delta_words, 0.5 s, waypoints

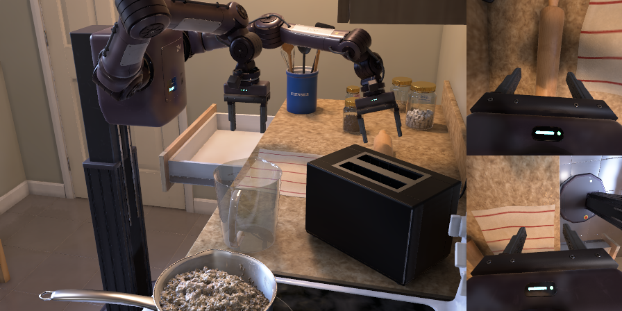R 22 462 1257, 0 100 0, -96 0 29, 70. L 416 552 1388, 16 91 -38, -93 27 25, 87. Base. Camera 1559, -1 40 92, 100 4 0

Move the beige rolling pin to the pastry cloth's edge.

R right 0 tipaway 0 L right 6 down 59 near 7 tipaway 1 ccw 1 close 8 B500500500
